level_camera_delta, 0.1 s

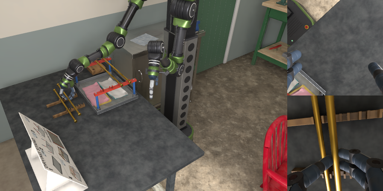R -511 1051 1358, -10 99 -7, 82 12 55, 6, tips 0 -11 145, 12 13 147, -12 12 147. L 51 840 1162, 0 100 0, -18 0 -98, 113, tips 0 66 146, 12 -64 146, -12 -64 147. Base. Camera 1918, 0 61 80, 100 0 0

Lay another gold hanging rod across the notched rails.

R501473502500500500494t500514493i500487494m500486494 L500500500500500500500t500499500i500500500m500500500 B500500500
